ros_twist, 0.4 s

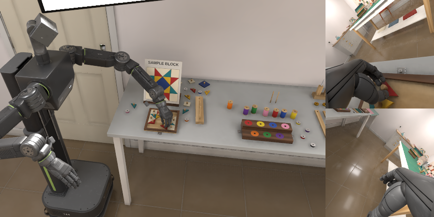R 357 -522 253, 0 0 -100, 98 -21 0, 81, tips 13 -10 103, 18 89 104, 3 90 105, -11 90 102, -24 88 86. L 658 76 34, 0 0 -100, -71 70 0, 16, tips 12 -25 105, 20 -54 106, 6 -54 105, -8 -34 55, -18 -33 50. Base. Camera 845 -1132 1200, -12 75 -65, 99 15 -1

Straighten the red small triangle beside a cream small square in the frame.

right_twist: {linear: {x: 0.000, y: 0.000, z: 0.000}, angular: {x: 0.00, y: 0.00, z: 0.00}}
right_gripper: {position: 0.081}
right_thumb: {thumb_x: 0.000, thumb_y: 0.000, thumb_z: 0.000}
right_index: {index_x: 0.000, index_y: 0.000, index_z: 0.000}
right_middle: {middle_x: 0.000, middle_y: 0.000, middle_z: 0.000}
right_ring: {ring_x: 0.000, ring_y: 0.000, ring_z: 0.000}
right_little: {little_x: 0.000, little_y: 0.000, little_z: 0.000}
left_twist: {linear: {x: -0.001, y: -0.001, z: -0.005}, angular: {x: 0.00, y: 0.00, z: 0.00}}
left_gripper: {position: 0.017}
left_thumb: {thumb_x: 0.000, thumb_y: 0.000, thumb_z: 0.000}
left_index: {index_x: 0.000, index_y: 0.000, index_z: 0.000}
left_middle: {middle_x: 0.000, middle_y: 0.000, middle_z: 0.000}
left_ring: {ring_x: 0.000, ring_y: 0.000, ring_z: 0.000}
left_little: {little_x: 0.000, little_y: 0.000, little_z: 0.000}
cmd_vel: {linear: {x: 0.000, y: 0.000}, angular: {z: 0.000}}
